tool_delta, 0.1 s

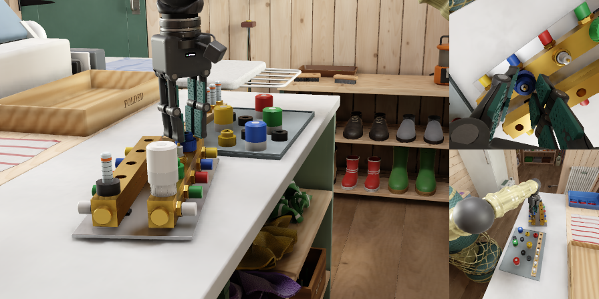R -69 256 1002, 1 100 -1, -84 0 -54, 27. Camera 350, -1 28 96, 100 2 0

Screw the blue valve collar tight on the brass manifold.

R500501500500500446500
